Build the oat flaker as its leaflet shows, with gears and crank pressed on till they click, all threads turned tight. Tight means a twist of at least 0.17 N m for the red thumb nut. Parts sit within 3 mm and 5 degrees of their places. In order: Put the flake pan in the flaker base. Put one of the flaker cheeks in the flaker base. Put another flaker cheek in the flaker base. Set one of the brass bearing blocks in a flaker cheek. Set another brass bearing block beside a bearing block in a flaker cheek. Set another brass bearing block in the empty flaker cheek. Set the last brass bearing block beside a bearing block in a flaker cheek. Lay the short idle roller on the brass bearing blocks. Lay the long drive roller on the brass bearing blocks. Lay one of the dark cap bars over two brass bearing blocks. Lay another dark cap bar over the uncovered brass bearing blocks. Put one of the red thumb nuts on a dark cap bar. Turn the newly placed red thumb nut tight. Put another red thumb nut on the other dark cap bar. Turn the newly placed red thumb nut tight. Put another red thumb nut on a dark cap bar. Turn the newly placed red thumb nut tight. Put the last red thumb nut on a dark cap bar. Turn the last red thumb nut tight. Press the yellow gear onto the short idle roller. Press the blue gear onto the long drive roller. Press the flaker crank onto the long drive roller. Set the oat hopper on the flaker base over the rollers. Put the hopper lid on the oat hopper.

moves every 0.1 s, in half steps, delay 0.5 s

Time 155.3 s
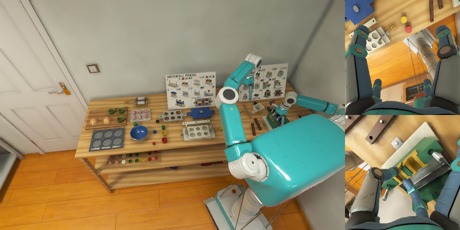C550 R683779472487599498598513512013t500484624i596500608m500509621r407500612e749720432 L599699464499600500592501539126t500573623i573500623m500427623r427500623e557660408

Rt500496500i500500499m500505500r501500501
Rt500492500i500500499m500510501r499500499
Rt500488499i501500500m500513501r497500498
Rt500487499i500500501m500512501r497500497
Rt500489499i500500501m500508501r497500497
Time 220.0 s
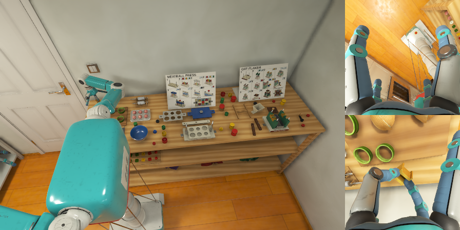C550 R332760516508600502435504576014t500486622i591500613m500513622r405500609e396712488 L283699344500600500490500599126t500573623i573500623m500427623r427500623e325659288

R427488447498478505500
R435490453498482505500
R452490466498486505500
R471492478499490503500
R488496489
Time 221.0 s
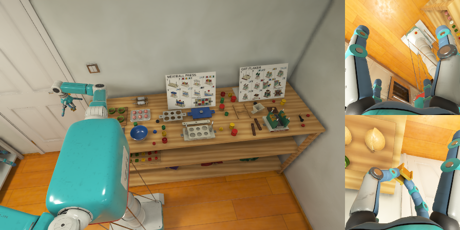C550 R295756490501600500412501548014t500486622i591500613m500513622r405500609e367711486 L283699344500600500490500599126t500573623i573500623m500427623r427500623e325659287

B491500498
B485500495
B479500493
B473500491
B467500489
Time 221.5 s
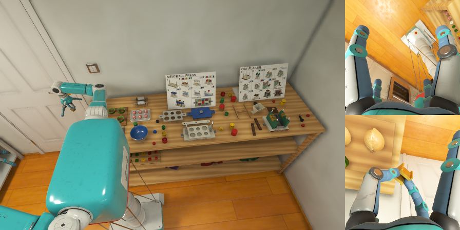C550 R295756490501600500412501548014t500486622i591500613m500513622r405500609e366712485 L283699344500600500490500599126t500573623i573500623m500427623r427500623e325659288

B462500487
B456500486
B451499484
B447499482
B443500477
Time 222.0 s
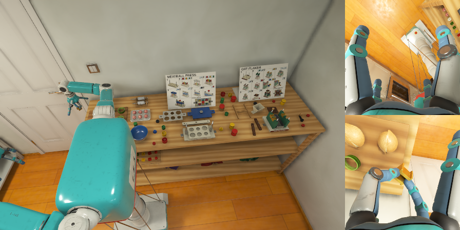C550 R308756492501600500413501549014t500486622i591500613m500513622r405500609e378712487 L294700347500600500491500600126t500573623i573500623m500427623r427500623e334659289

R504496500 B438500475
R505496502 L505496502 B435499475
B433499472
B431500467
B429501466
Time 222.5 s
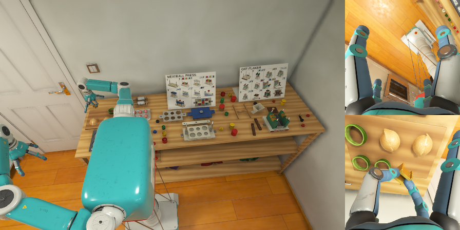C550 R340756498501600500415501553014t500486622i591500613m500513622r405500609e408712489 L320699353500600500495500600126t500573623i573500623m500427623r427500623e356659293

B428501465
B427501465
B427501464
B428501464
B429501463
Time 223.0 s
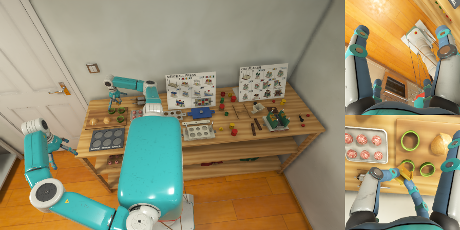C550 R386756503501600500418501557014t500486622i591500613m500513622r405500609e452711490 L358699360500600500501500600126t500573623i573500623m500427623r427500623e390659298

R502498499 B431502463
B433502464
B435501467
B439501468
B443502467
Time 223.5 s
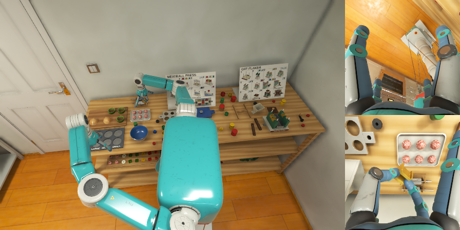C550 R438756507501600500422501563014t500486622i591500613m500513622r405500609e502711489 L399699366500600500508500600126t500573623i573500623m500427623r427500623e426659302

B447502468
B451501472
B456501473
B462501473
B467501475
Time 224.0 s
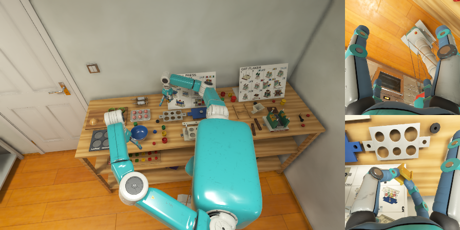C550 R484756506500600500427501568014t500486622i591500613m500513622r405500609e548712484 L436699369500600500515500599126t500573623i573500623m500427623r427500623e459659303

B473501477
B479500479
B485500482
R497498500 L499498498 B491500485
B497499489
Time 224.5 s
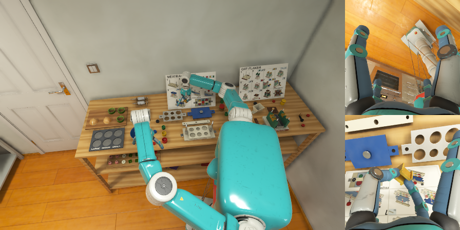C550 R516756505500600500430501572014t500486622i591500613m500513622r405500609e581712479 L462699369500600500520500598126t500573623i573500623m500427623r427500623e483659303

B501499489
B502498485
B503498479
R507496499 B505497472
B506496466
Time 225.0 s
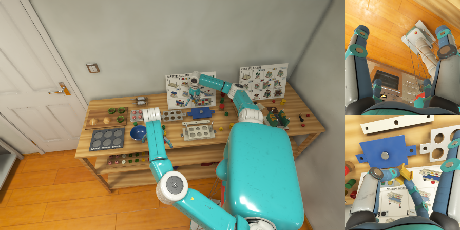C550 R531756504500600500433501574014t500486622i591500613m500513622r405500609e596712476 L471699371500600500524500597126t500573623i573500623m500427623r427500623e492659303

B506495461
L499500501 B507494454
R503496500 B509492447
B510490444
L500498503 B511488442
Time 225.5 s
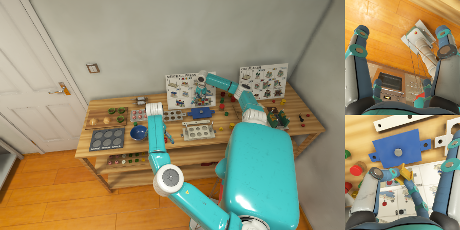C550 R545756507500600500440501580014t500486622i591500613m500513622r405500609e606712474 L474699380500600500532500595126t500573623i573500623m500427623r427500623e488659310

R500498500 B512487438
B513484438
B514482441
B514480441
B513478438
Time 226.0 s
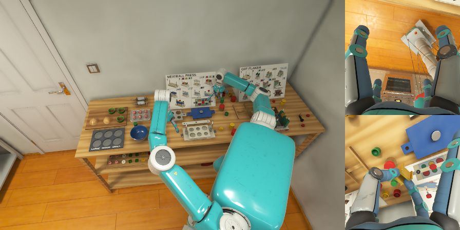C550 R579756511500600499459501591014t500486622i591500613m500513622r405500609e631711465 L482699402500600500552500586126t500573623i573500623m500427623r427500623e482659329

B513476438
B513473440
L500498502 B512470441
B511468441
B511466444
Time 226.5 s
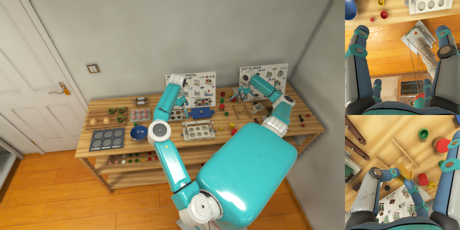C550 R626756504500600499488501599013t500486622i591500613m500513622r405500609e661711445 L500699429500600500575500566126t500573623i573500623m500427623r427500623e479659359

B510463449
R500498502 B510461453
B509459457
B507457463
B505455470
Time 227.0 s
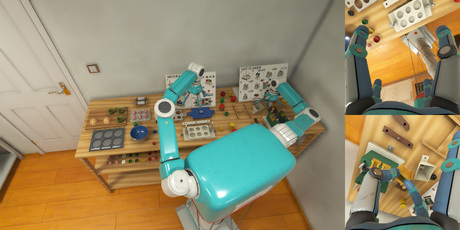C550 R667756484500600499518501598013t500486622i591500613m500513622r405500609e683711417 L525699450500600500591500541126t500573623i573500623m500427623r427500623e483659390

B504453477
B503451483
R499498503 B501450490
B499449498
B498448503
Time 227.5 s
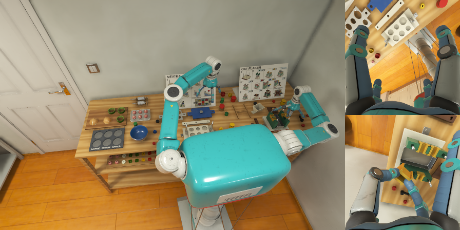C550 R694756461500600499541501591013t500486622i591500613m500513622r405500609e694711392 L548699462500600500598500518126t500573623i573500623m500427623r427500623e494659414

B498448500
hold
hold
hold
hold
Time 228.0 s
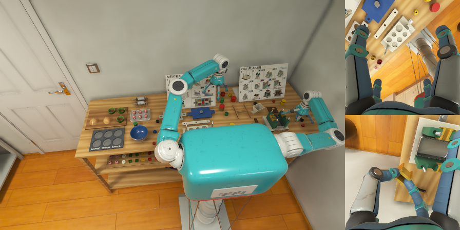C550 R702756453500600499548501587013t500486622i591500613m500513622r405500609e696711381 L556700466500600500600500509126t500573623i573500623m500427623r427500623e500659425

hold
hold
hold
hold
hold
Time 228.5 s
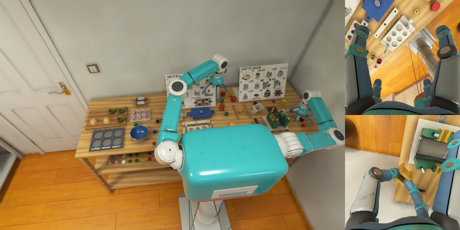C550 R702756452500600499549501587013t500486622i591500613m500513622r405500609e696711381 L556699466500600500600500509126t500573623i573500623m500427623r427500623e499659424

R499488498 B500500500
R501476497500502500500
R505468507499510498500e502478512 L504496494
R502470523497522499500e498472530 L502496499500500500500
R500476547494538500500e482484564
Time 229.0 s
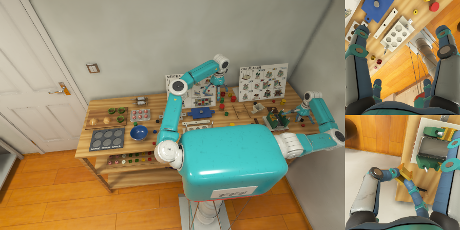C550 R702756452500600499549501587013t500486622i591500613m500513622r405500609e696711380 L557699466500600500600500509126t500573623i573500623m500427623r427500623e500659424

R501490563491552499500e467498584
R501516568488562496500e457496592
R501538561487568494500e448500591 L499498498
R499554551488568491500 L499496496
R498568541490562491500
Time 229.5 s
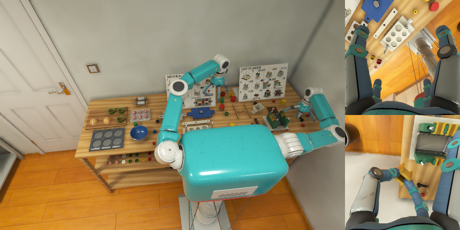C550 R703750455500600497559502581013t500486622i591500613m500513622r405500609e697707384 L557699465500600500600500509126t500573623i573500623m500427623r427500623e500659424

R498566529493546492500
R498556518494532494500 L497498499
R501538508496518495500
R500522500
R501508497
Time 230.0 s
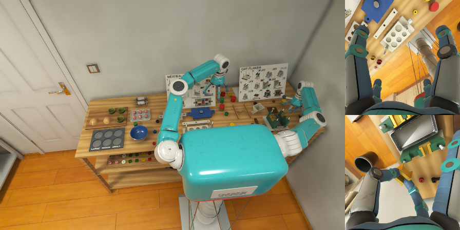C550 R703759472499599486595505532013t500486622i591500613m500513622r405500609e684707408 L558699465500600500600500508126t500573623i573500623m500427623r427500623e500659424

hold
hold
hold
R506496500504500499500
R513496500506500498500
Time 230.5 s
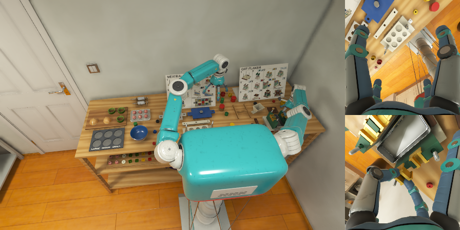C550 R703771476500598482599502511013t500486622i591500613m500512622r405500609e672708421 L557699466500600500600500508126t500573623i573500623m500427623r427500623e500659424

R510498498
R504500499
R498500501
hold
hold
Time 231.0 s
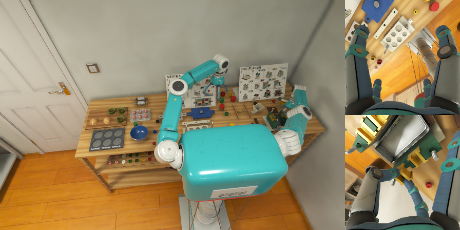C550 R704771476500599484599502511013t500486622i591500613m500512622r405500609e672709420 L557699466500600500600500508126t500573623i573500623m500427623r427500623e500659424

R501498496
hold
hold
R500498500496500501500
R499498498494500500500e451466547
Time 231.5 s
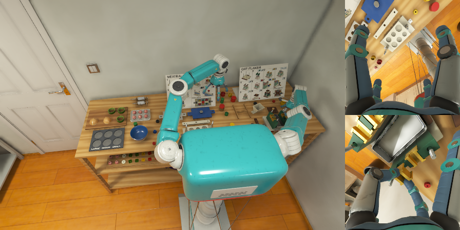C550 R705772476501599485599501511013t500486622i591500613m500512622r405500609e672708421 L557699466500600500600500508126t500573623i573500623m500427623r427500623e500659424

Re471480525
R499496498
L502496495
hold
hold
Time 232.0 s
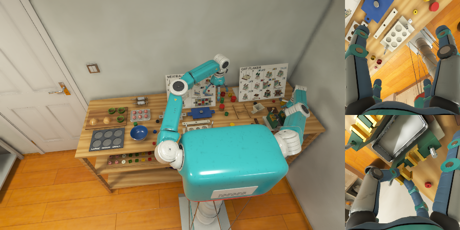C550 R705772476500599483599502511013t500486622i591500613m500512622r405500609e669707423 L557699465500600500600500508126t500573623i573500623m500427623r427500623e500659424

R499496498
hold
hold
hold
hold
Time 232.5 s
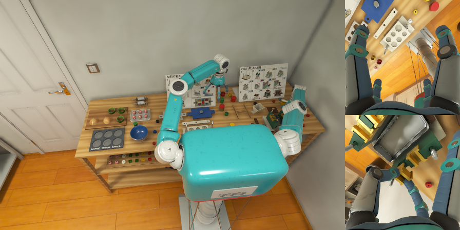C550 R705772476501598482599501511013t500486622i591500613m500512622r405500609e666704427 L557699465500600500600500508126t500573623i573500623m500427623r427500623e500659424

R501496497e508506493
hold
hold
hold
hold
R499482498
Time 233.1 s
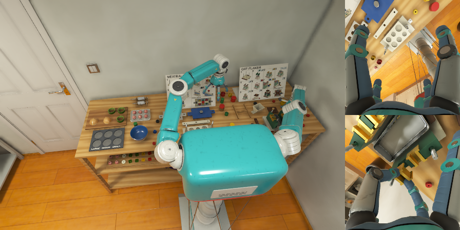C550 R705772476501598482599501511013t500486622i591500613m500512622r405500609e666704426 L557699466500600500600500508126t500573623i573500623m500427623r427500623e500659424

R499466498
R501458496
R501462496
R499476498
hold
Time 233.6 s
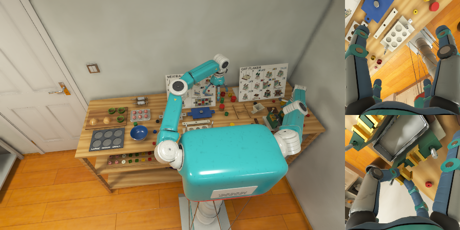C550 R705772476501598482599501511013t500486622i591500613m500512622r405500609e667705426 L557699466500600500600500508126t500573623i573500623m500427623r427500623e500659424

hold
R501496497
hold
R502496495
R504498494 L497498499 B500500503
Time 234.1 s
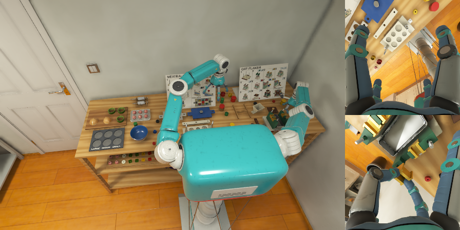C550 R705764476501598482599501511013t500486622i591500613m500512622r405500609e673705420 L557699465500600500600500508126t500573623i573500623m500427623r427500623e500659424

R506498494 L495498498500498500500 B499500506
R504496494 L492496496 B499500509
R507494489500502500500 L490496495500498500500 B499500511
R510496486500504500500 L490496495500498500500 B499501513
R515498482500504500500 L490498497500498500500 B499501515
